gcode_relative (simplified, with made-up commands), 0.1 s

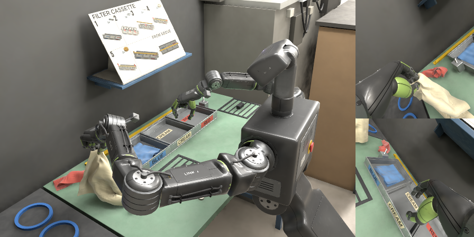R 523 -222 144, 17 7 -98, 89 41 18, 44, tips 15 17 124, 24 76 125, 6 77 125, -10 41 66, -22 39 60. L 580 264 223, 23 -5 -97, -95 23 -23, 0, tips 18 -45 122, 24 -58 125, 7 -55 124, -10 -42 56, -22 -42 51. Base. Camera -238 994 915, 48 -74 -48, -85 -52 -5

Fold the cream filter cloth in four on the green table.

T1 G91 G1 X0.0 Y0.0 Z0.0 A0.0 B0.0 C0.0 S44.6
T2 G91 G1 X-6.3 Y-3.9 Z15.0 A-0.4 B-0.6 C-2.0 S0.0
